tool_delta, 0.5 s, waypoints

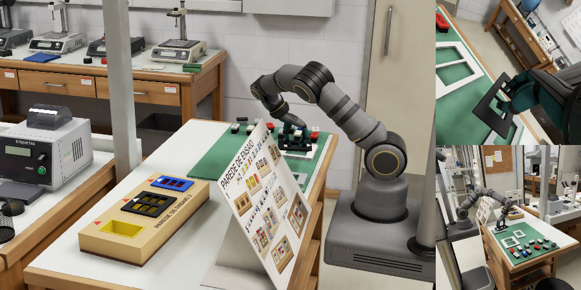R 243 697 1719, 0 100 1, 99 0 -10, 23, tips 13 22 105, 18 57 105, 3 57 106. Base. Camera 793, 0 38 93, 100 0 0

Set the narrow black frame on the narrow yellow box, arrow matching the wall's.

R501501495500500500485t501510498i500494499m500496499 B500504500
